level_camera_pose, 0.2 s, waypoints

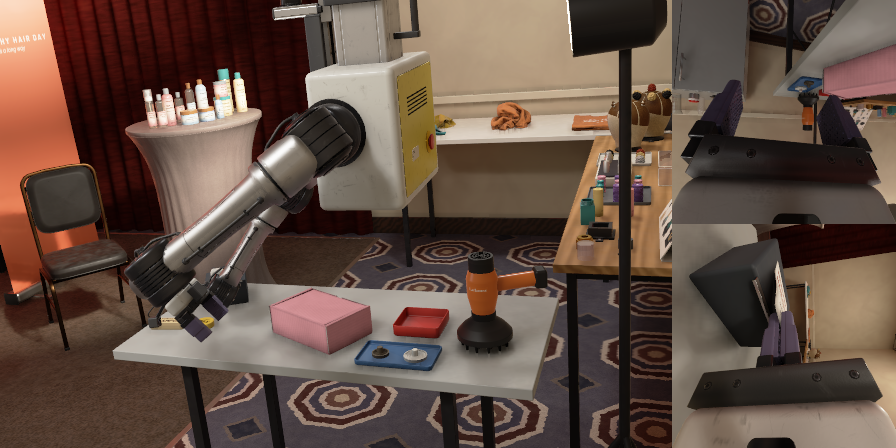R -406 736 2038, -13 16 98, -2 -99 15, 0. L -360 677 1589, 63 77 -10, 26 -8 96, 87. Base. Camera 830, -3 28 96, 99 11 0
R398684760487516598498401515000 L410669647563577490526492596087 B500500500

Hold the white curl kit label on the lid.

R399679759487516598498401515000 L416668652548585481550492586047
